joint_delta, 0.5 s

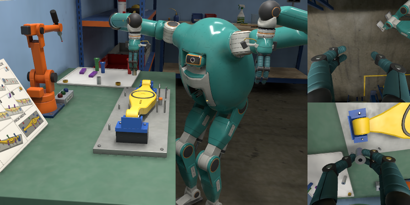R joints 102 78 -57 131 105 -95 38, 377 -194 947, -1 0 -100, 76 65 -1, 12, tips 0 -14 144, 12 15 146, -12 15 146. L joints 118 131 -75 121 -65 102 -119, 296 464 1034, 0 -1 -100, -76 -65 1, 59, tips 0 39 145, 12 -38 147, -12 -38 147. Torso joints 401. Base. Camera 1323 1058 1330, -62 -71 -34, -76 65 3

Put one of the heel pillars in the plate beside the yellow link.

R570300478492494479588488t500514493i500489496m500487495 L500501500500500500500501t500501500i500499500m500500500 B500500500
